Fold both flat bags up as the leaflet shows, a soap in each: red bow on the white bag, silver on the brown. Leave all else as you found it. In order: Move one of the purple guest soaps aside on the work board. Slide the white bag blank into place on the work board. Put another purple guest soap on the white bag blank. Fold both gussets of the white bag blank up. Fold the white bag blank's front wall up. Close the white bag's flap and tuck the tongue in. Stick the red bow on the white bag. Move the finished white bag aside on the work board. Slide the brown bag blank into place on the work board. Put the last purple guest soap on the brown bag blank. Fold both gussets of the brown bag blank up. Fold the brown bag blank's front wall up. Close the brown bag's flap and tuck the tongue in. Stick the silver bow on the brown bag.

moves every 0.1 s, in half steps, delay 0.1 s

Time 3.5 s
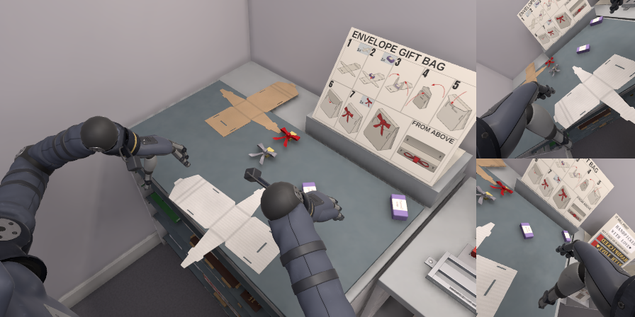C546 R527676361500600500577500564096t515488623i521606624m504606625r487607622l472604602e528649269 L442669398500600500423500436096t515512623i521394624m504394625r488393622l472396602e356660405

hold
R500494500 L500494500
R500480500e500482500 L500480500e502482501
R500464500e500464500 L500462500e502466501
R498454499e500456500 L498454499e502456501
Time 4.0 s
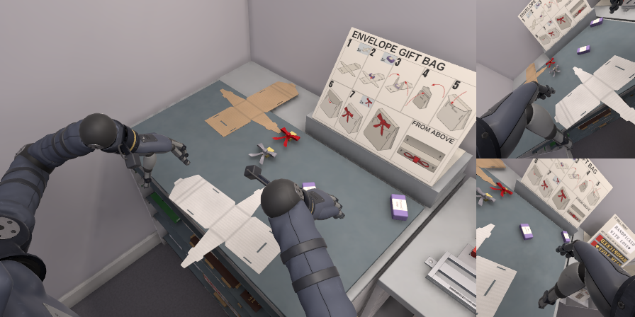C546 R527673361500600500577500564096t515488623i521606624m504606625r487607622l472604602e528647269 L442666398500600500423500436096t515512623i521394624m504394625r488393622l472396602e357659406

R499456497e500460500 L498456499e502460501
R500464500e500464500 L500466500e498464499
R502480501e499474497 L502482501e495472497
R500496500 L500496500
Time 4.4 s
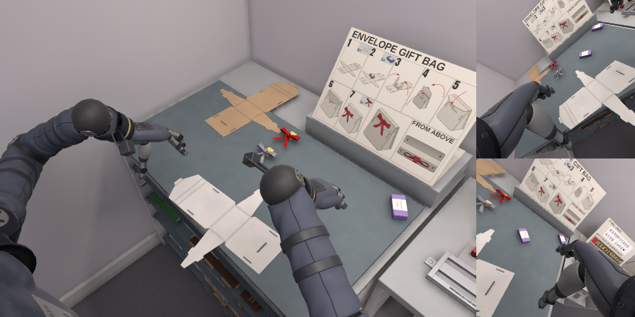C546 R527664361500600500577500564096t515488623i521606624m504606625r487607622l472604602e528637269 L442657398500600500423500436096t515512623i521394624m504394625r488393622l472396602e356649405

hold
hold
hold
hold
B506500503
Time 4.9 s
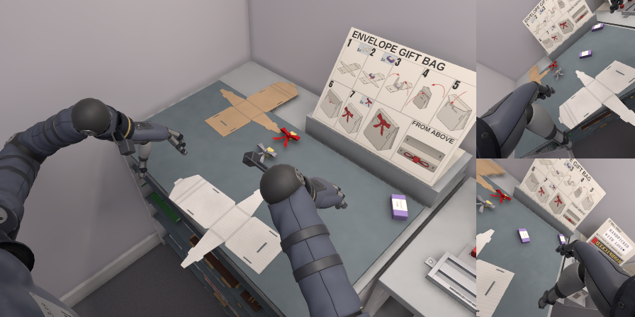C546 R527665361500600500577500564096t515488623i521606624m504606625r487607622l472604602e528637269 L442657398500600500423500436096t515512623i521394624m504394625r488393622l472396602e356649405

B519500509
B534500516
B547501521
R506506509 B555501525
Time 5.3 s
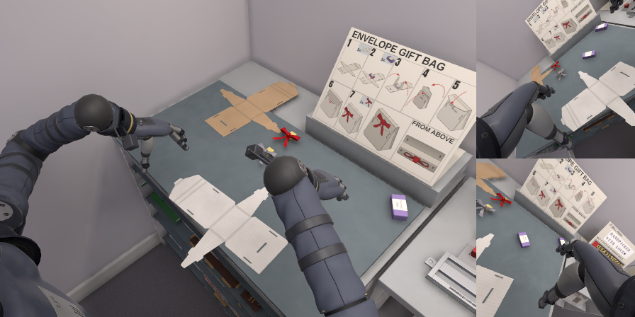C546 R530664368500600500576499565096t515488623i521606624m504606625r487607622l472604602e534637277 L444657403500600500424501435096t515512623i521394624m504394625r488393622l472396602e359649409

B558501526
B556501525
B549501523
B537501518
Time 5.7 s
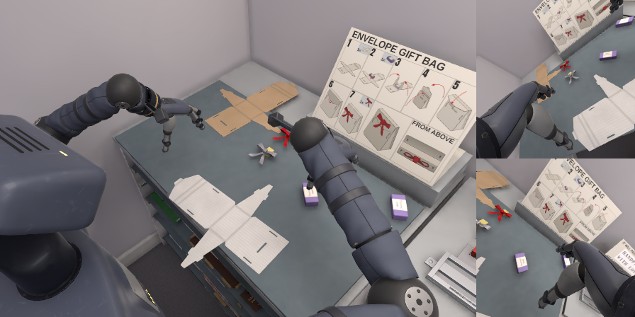C546 R542665397500600500570500571096t515488623i521606624m504606625r487607622l472604602e554637308 L454657425500600500430500429096t515512623i521394624m504394625r488393622l472396602e368649424

R498498496 B523500510
hold
hold
hold
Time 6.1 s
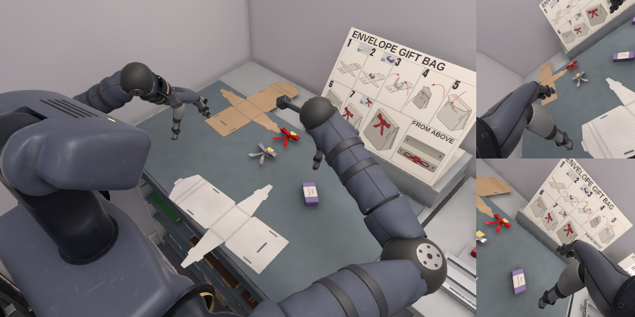C546 R546665406500600499568501573096t515488623i521606624m504606625r487607622l472604602e558637315 L456658432500600500432499427096t515512623i521394624m504394625r488393622l472396602e370649427

hold
L502502504
hold
hold
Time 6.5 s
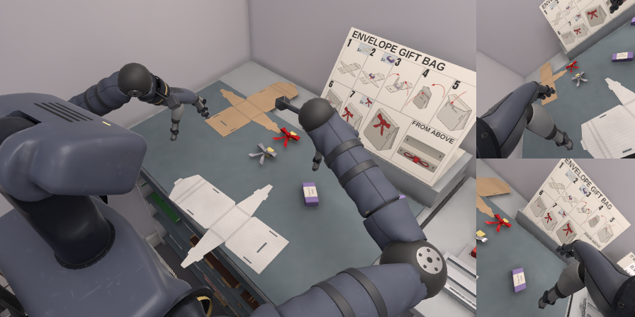C546 R545665406500600500568500573096t515488623i521606624m504606625r487607622l472604602e558637315 L456657431500600500432500427096t515512623i521394624m504394625r488393622l472396602e370649427

hold
hold
hold
hold
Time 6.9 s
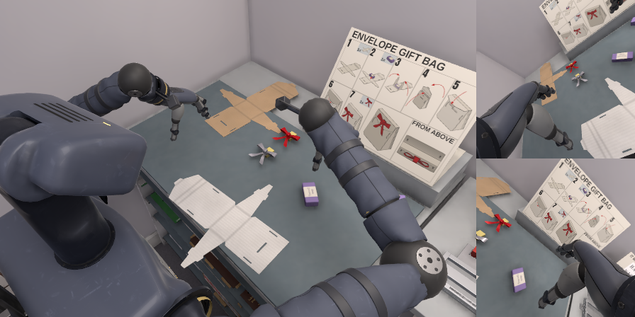C546 R545665405500600500568500573096t515488623i521606624m504606625r487607622l472604602e558637315 L456657431500600500432500427096t515512623i521394624m504394625r488393622l472396602e370649427

Li499500500m500504500
Li498500500m500524497r500516501l500505502
Li496500500m501550480r500543492l502529507
Li495500500m502553456r502561465l506557491
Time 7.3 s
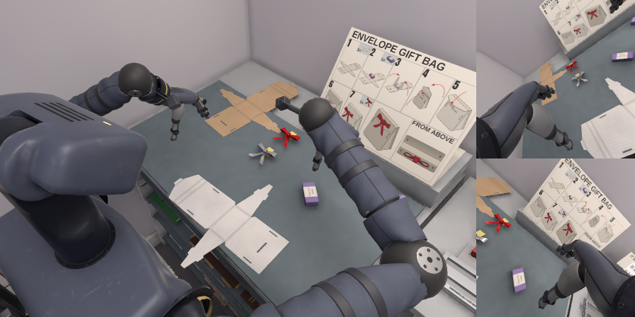C546 R545665405500600500568500573096t515488623i521606624m504606625r487607622l472604602e558637315 L456657431500600500432500427096t515512623i520394624m504403625r488398622l472397603e370649427

Lm501532458r503546448l507557463
Lm501511476l504530455
Lr501503482l500506469
Lm501501495l500500491
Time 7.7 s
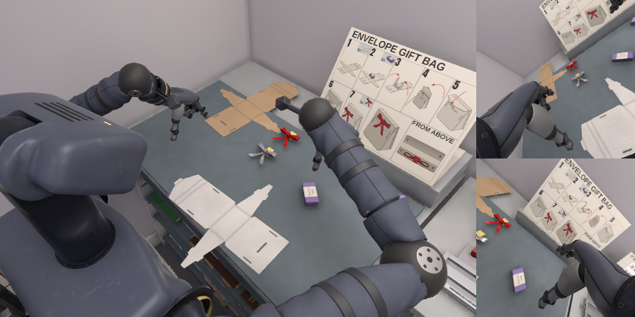C546 R545665405500600500568500573096t515488623i521606624m504606625r487607622l472604602e558637315 L456657431500600500432500427071t515512623i515396624m506456579r490461571l478462567e370649427

Lr500499496l501500496
Ri499500500m500496500 Lm500500497
Ri497500500m500476497r500484501l500495502 Lr500500498
Ri496500500m501450480r500456492l502471507 Lr500500499
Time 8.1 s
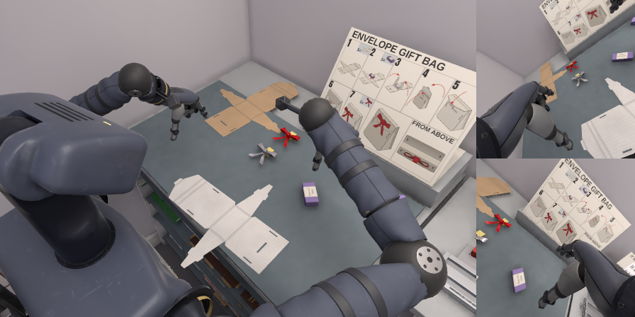C546 R545665405500600500568500573096t515488623i521606624m504605625r487607622l472604602e558637315 L456657431500600500432500427071t515512623i515396624m506456575r490460567l479461560e370649427

Ri495500500m502446456r502439465l506443491
Rm502468458r503455448l507443463
Rm501489476l504470455
Rm500498493l500494469
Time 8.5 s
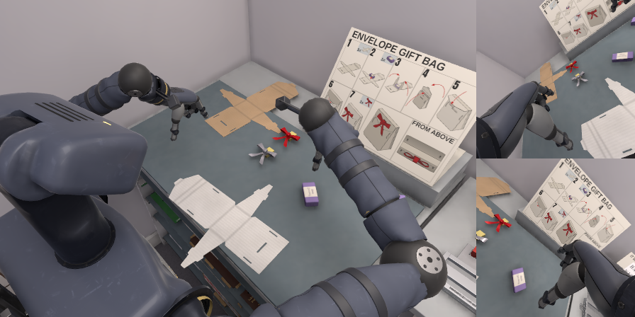C546 R545665405500600500568500573072t515488623i515605624m506545581r490540578l479539581e558637315 L456657431500600500432500427071t515512623i515396624m506456575r490460566l479461560e370649427

Rm500499495l500500491
Rr500500496l501500496
hold
R506504475500492500500t500508502i500486502 L523512494500506500500t500492501i500508501
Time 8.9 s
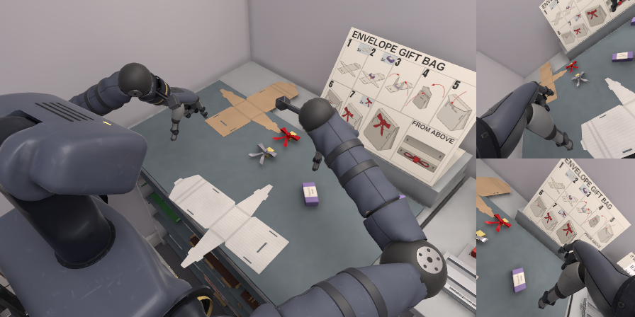C546 R545665405500600500568500573072t515488623i515605624m506544575r490540569l479538562e558637315 L456657431500600500432500427071t515512623i515396624m506456575r490460566l479461560e370649427

R519514434500478500500t500512501i500483498 L563536483500518500500t500488501i500512501
R532522402500470500500t500511501i500485496 L596552473500528500500t500487501i500511500
R537522391500466500500t500509498i501488485 L608558469500530500500t500489497i500506498
R535522390500464500500t500509493i501489485 L606558473500530500500t500489490i500507489
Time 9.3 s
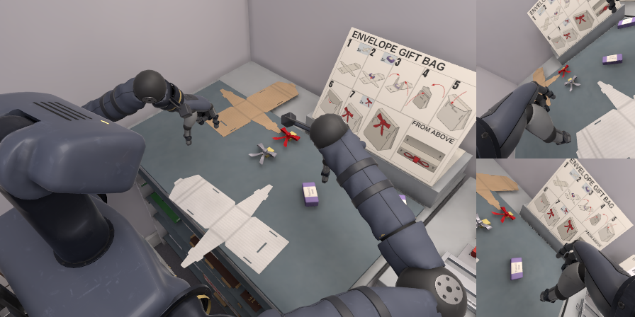C546 R548667394501600500558500581052t515499625i515588622m506543575r490540567l479539560e563640301 L467664428500600499424499435052t515501624i515409626m506456575r490460566l479461560e380655429

R530520394499464502500t500512485i501490489 L600558474501530498500t500495493i500504492
R529520392499466502500t500511484e502492361 L600558474501530498500t500498495i500503492
R532522392499466502500t501511489i501496499 L603558473501530498500t500497498i500501500
R533524393499464502500t499503499 L604558474501528498500t499499498i500501498
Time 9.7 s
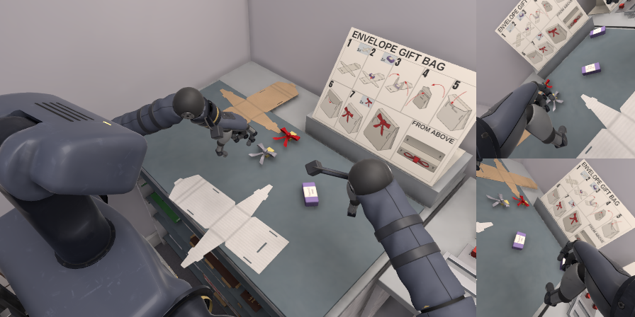C546 R556672368501600500532500595029t516515609i516574607m506543575r490540567l479539560e565640264 L492678422499600500410499456039t515491616i515416616m506456575r490460566l479461560e402666427

R533522393502464501500t500505500i501492498m500500498r500501498l500501498 L603560473501528498500t498500498i500500499
R532520395502466501500t500503499i500499500m500500499r500500499l500500499 L603560473501530498500t500501499
R530520394500466500500t501507497i500495499m500500498r500500498l500500499 L603558473499530497500
R533522393497466501500t501501498i500503501m500500501r500500501l500500501 L602558475499530497500
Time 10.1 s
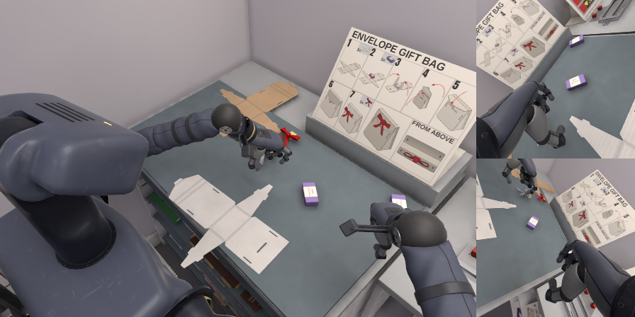C546 R563677345500600501507499600021t516521607i517569607m506543573r490540565l479539559e557635239 L514691416499600500403499477038t515490614i515417615m506456575r490460566l479461560e419671423

R533522393499464502500t500502499i500498500m500500501r500501500 L602558475501530498500
R529520407500468500500t500499500i499503501r500500501 L591552477501526498500
R523514427500476500500 L571540482499520497500
R513508454500484500500 L544526490499512497500
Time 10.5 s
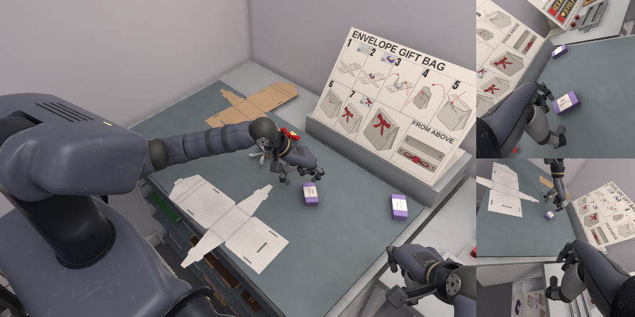C546 R569681324501600500484500599019t516523606i517570607m506543574r490540566l479539560e549628225 L534702410499600500400499497038t515490614i515417615m506456575r490460566l479461560e434672416

R503504481
L503502502
R499500502 L499500502501500498500
hold
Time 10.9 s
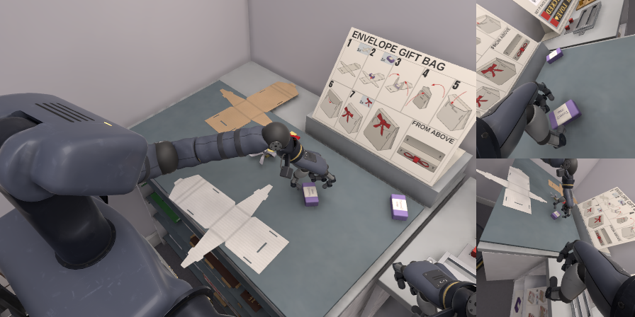C546 R570682320500600501479500598020t516522606i517571608m506543574r490540566l479539560e548627224 L538704410500600500400500500038t515490614i515417615m506456575r490460566l479461560e436672415

L500512500
L499532502500498500500
L499542502
L499536502
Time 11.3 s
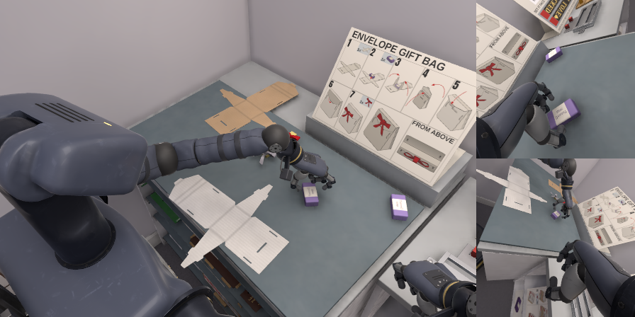C546 R570682320500600500479500598020t516522606i517571608m506543574r490540566l479539560e548627224 L538709410500600500400500500038t515490614i515417615m506456575r490460566l479461560e435674414

L499524502
hold
hold
Lt500497496i500504494
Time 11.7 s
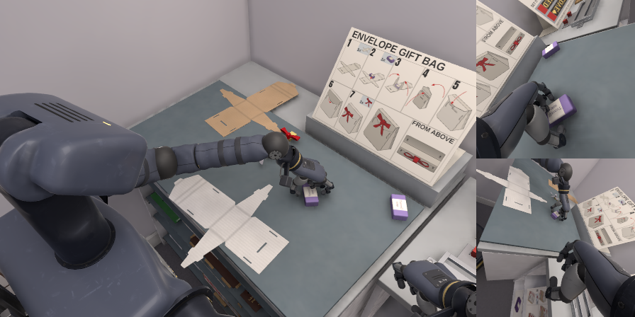C546 R570682320500600501479500598020t516522606i517571608m506543574r490540566l479539560e548627224 L538712410500600500400500500038t515490614i515417615m506456575r490460566l479461560e435675414

Lt502488492i502512492
Li502511494
Lt501491496i501509498
Lt499503501i500508500
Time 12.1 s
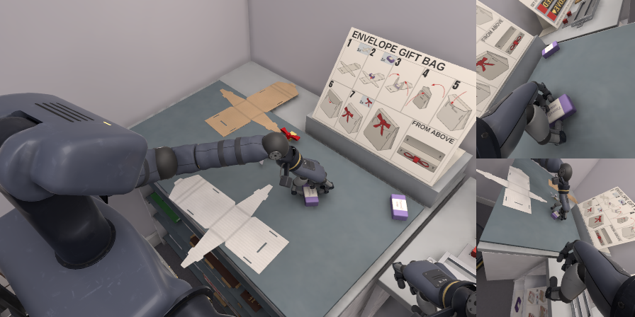C546 R570682320500600500479500598020t516522606i517571608m506543574r490540566l479539560e548627224 L538713410500600500400500500022t517480607i517428608m506456574r490460566l479461560e435675414

Lt500500499i500501499l500500499
Lt500496498i500502498m500500497r500500497l500500498
Lt501492497i501502498l501500497
L500498500t500494499m500500497r500500497
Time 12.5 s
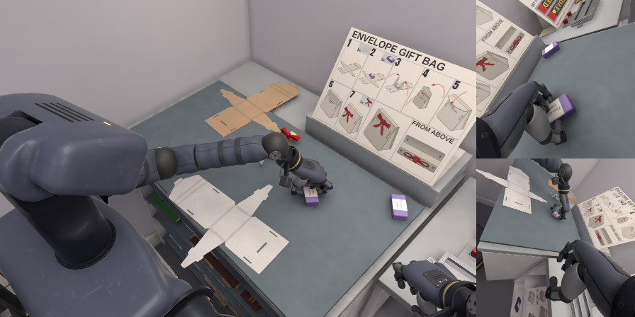C546 R570682320500600500479500598020t516522606i517571608m506543574r490540566l479539560e548627224 L538713410500600500400500500021t517480606i517430607m506456572r490460564l479461558e435675414

L500486500t500493498i501507498m500500497r500500497l501500497
L500470496m500500497r500500497
L495456471500510500500m500500497r500500497l500500498
L491452440500522500500m500500497r500500497l500500498
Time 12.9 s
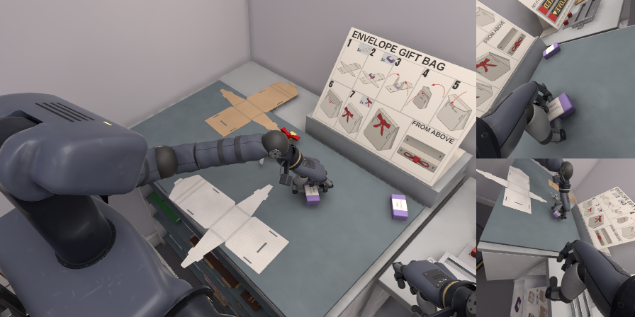C546 R570682320500600500479500598020t516522606i517571608m506543574r490540566l479539560e548627224 L538709409500600500400500500020t516478607i517430607m506456568r491460561l480461555e435674414

L490470413500532500500e504494500
L489494398500536500500m500500497r500499498l500499498
L488508393500538500500
L487510391500540500500
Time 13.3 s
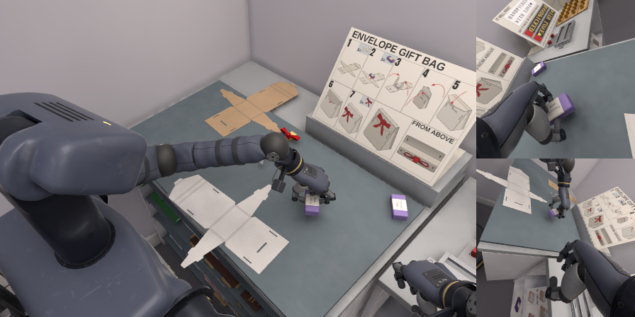C546 R570682320500600500479500598020t516522606i517571608m506543574r490540566l479539560e548627224 L535704390500600501403500524020t516478607i517430607m506456565r491460558l479460553e437674413

L487510391500540500500m500499498r499499499l500499499
L488508390499540502500
L487508391499538502500
L485510393500538500500t501494498r500499499l500499499
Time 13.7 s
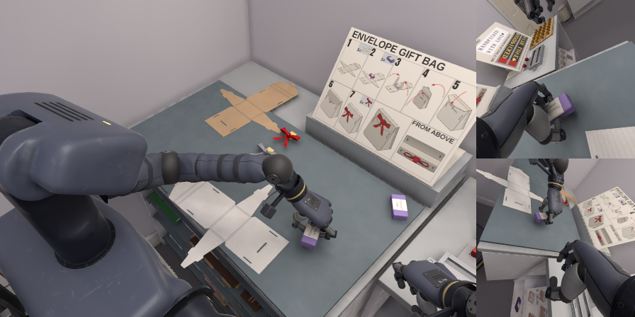C546 R570682320500600500479500598020t516522606i517571608m506543574r490540566l479539560e548627224 L533706370500600501412500548020t516478607i517430607m506455563r490459557l479459552e440676409

L487520399500536500500
L491526411498532499500
L494526446497520501500
L497520482
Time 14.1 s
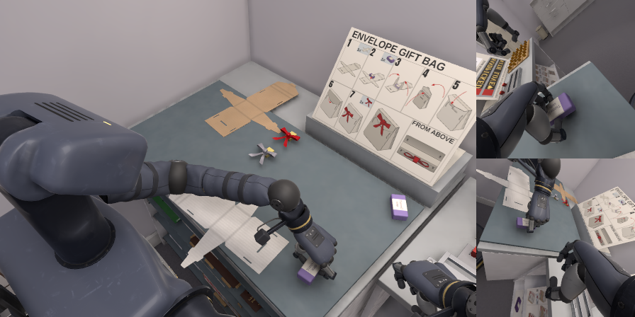C546 R570682320500600500479500598020t516522606i517571608m506543574r490540566l479539560e548627224 L530711347501600501429500571020t517478607i517430607m506455563r490458556l478458551e446679401

hold
hold
hold
hold
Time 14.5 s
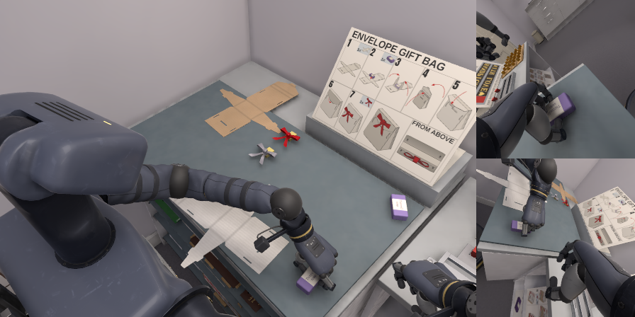C546 R570682320500600500479500598020t516522606i517571608m506543574r490540566l479539560e548627224 L530713346500600500430500571020t517478607i517430607m506455563r490458556l478458551e446680401

hold
Lt500495499i501505499r500499500
L499500502t500498500i500502500
Lt500501500i500499500r500501500
Lt500502500i500498500r500501500
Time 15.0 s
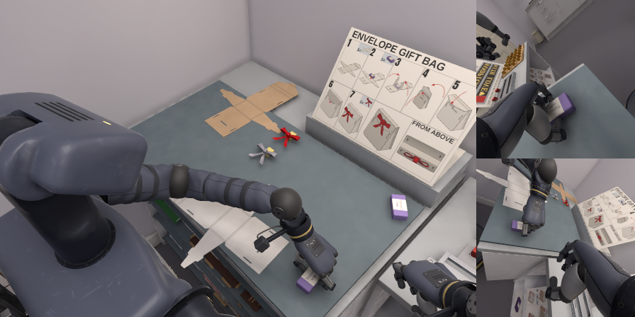C546 R570682320500600500479500598020t516522606i517571608m506543574r490540566l479539560e548627224 L530713346500600500430500571021t517479607i517429608m506455563r490457556l478458551e446680401

Lt499504500i500497500
Lt499504500i500496500
Lt498510507i498491506m500501505r500500503l500501504
Lt499508507m500501506r500501503l500501503
